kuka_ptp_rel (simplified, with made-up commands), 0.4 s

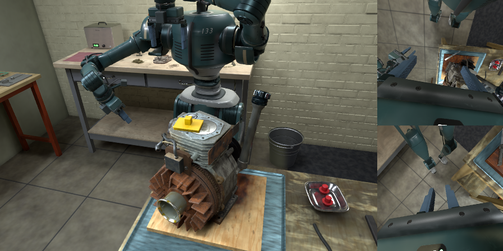R joints 58 49 -60 103 -82 102 -102, 379 -195 165, -37 25 -89, 45 89 7, 26. L joints 121 11 -75 100 -55 103 -82, 288 -20 454, 0 0 -100, 0 100 0, 110. Torso joints 464. Base. Camera 1128 456 697, -77 -38 -52, -42 91 -5

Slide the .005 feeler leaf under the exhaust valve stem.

R: PTP_REL {A1 -1.32, A2 -14.30, A3 -3.63, A4 -12.72, A5 -3.32, A6 -4.98, A7 5.24}
